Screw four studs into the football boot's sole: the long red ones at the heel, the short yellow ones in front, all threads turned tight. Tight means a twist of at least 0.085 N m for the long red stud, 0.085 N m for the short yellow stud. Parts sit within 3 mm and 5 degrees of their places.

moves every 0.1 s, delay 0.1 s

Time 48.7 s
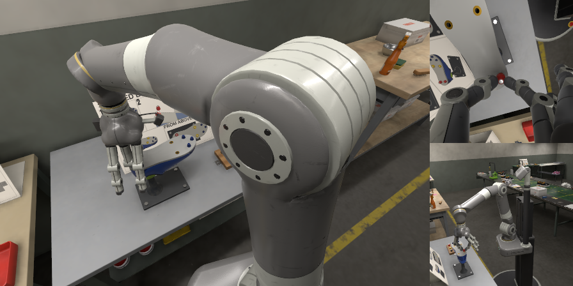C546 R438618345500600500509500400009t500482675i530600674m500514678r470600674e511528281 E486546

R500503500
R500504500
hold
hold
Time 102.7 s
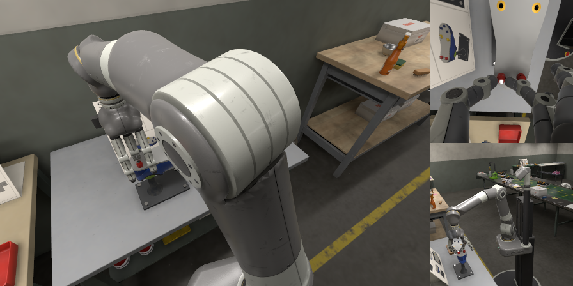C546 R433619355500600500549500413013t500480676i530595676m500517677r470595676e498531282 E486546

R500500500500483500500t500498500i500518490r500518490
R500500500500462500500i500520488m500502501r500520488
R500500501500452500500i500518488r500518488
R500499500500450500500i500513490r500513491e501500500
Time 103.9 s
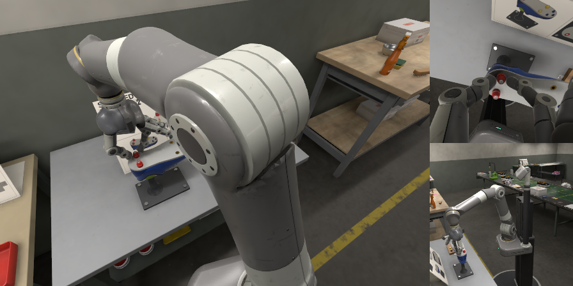C546 R433619355500600500560500580017t500478676i530623658m500519678r470624658e501531285 E486546

R500500500500453500500
R500500500500453500500
R501500500500453500500
R500500500500453500500
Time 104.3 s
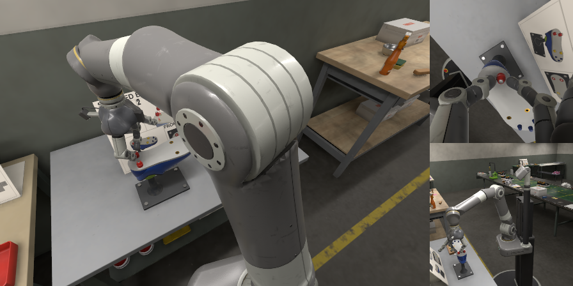C546 R433619355500600500490500600017t500478676i530623659m500519678r470623658e502531286 E486546

R500500500500453500500
R500500500500453500500
R500500500500453500500
R501500500500453500500
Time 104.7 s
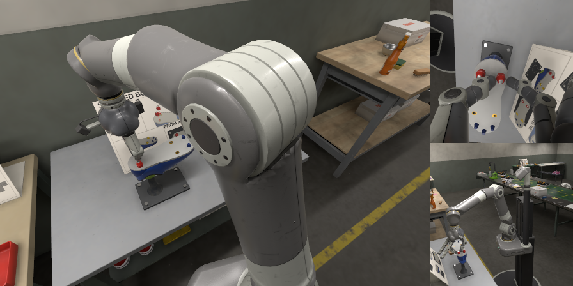C546 R433619355500600500426500567017t500478676i530623659m500519678r470623658e503531287 E486546

R501500500500453500500
R500500500500453500500
R500500500500454500500
R500500500500453500500
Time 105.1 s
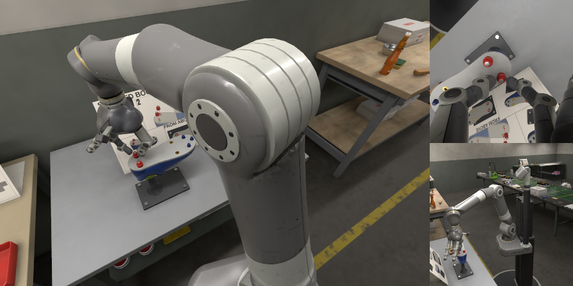C546 R433619355500600500400500500017t500478676i530623659m500519678r470623658e504530288 E486546

R500499500500453500500
R500500500500453500500
R500500500500455500500t500503500i500502498m500497500
R500502500500470499500t500505500m500495500e498500499
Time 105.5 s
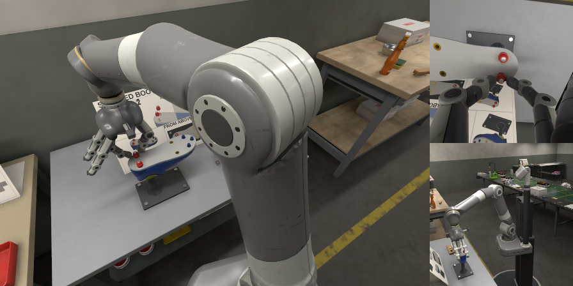C546 R433619355499600500425499433017t500479676i530623659m500519678r470623658e505531290 E486546

R500504500500489500500t500505500m500495500
R500503500500498500500t500505500m500498500
R501501501t500503499m500495498r500501499
Rt500513494i500499500m500477490r500498501
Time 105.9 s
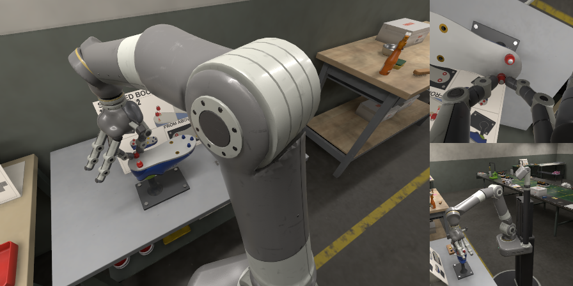C546 R433620355500600500433500426010t500483676i530622659m500516679r470623658e504531289 E486546

Rt500523488i500496503m500462479r500495504
R501501500500502500500t500528485i500493506m500457473r500493506
R501501500500518500500i500494504m500458474r500494505
R501501500500537500500i500495503r500495504
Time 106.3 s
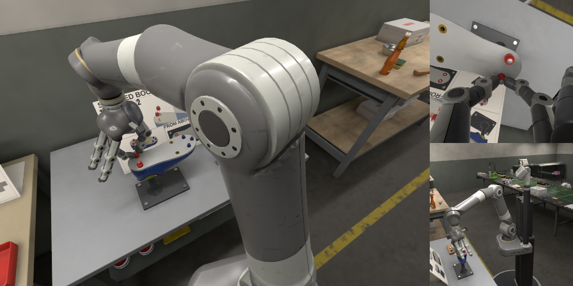C546 R433620355500600500425499434006t500484675i530613667m500514677r470614666e504531289 E486546

R501501500500547499500t500526486i500496503m500460476r500495503
R501501500500550499500t500527486i500492505m500459475
R501501500500550500500
R501501500500549500500i500497502r500502498
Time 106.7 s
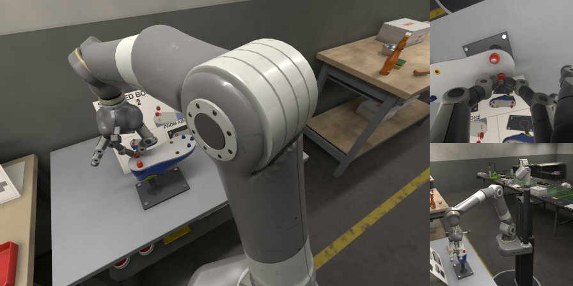C546 R433620355499600500400499502006t500484675i530605672m500513677r470604673e503531288 E486546

R500501500500549499500i500497502
R500501500500550499500
R500501499500550500500t500528485i500499500
R500501499500549500500
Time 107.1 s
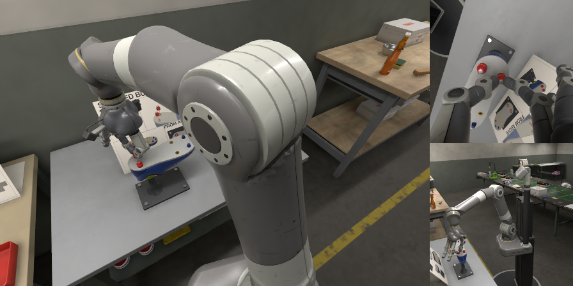C546 R433620355499600500430499571005t500484675i530602673m500513677r470602674e503531287 E486546

R500501500499549500500i500500499
R500501500499549500500i500497502
R499501500500549499500i500495503
R499501500500549499500
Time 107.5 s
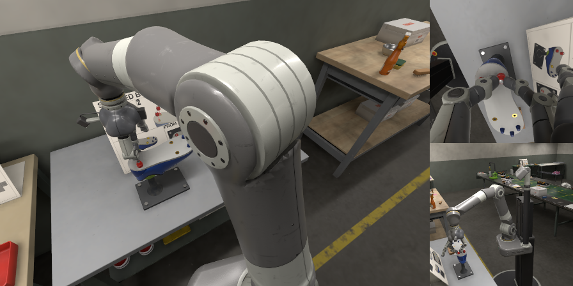C546 R433620355500600500497500600005t500484675i530601674m500513677r470602674e502531286 E486546

R499501500499549500500i500499500r500506496
R499501500499549501500
R499501500500549500500i500499500
R499501501500550500500i500497501
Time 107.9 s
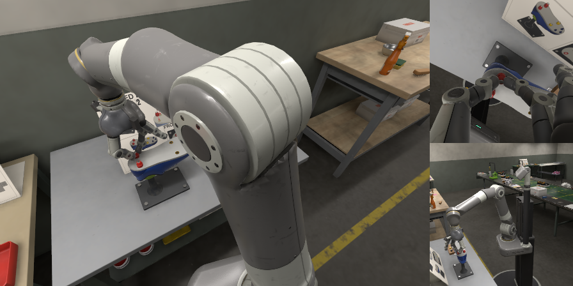C546 R433620355500600500567500574005t500484675i530599675m500513677r470603674e501531285 E486546

R499501501500550500500e494501496
R499501501500549501500i500497501
R499501501500549501500
R500501501500549501500
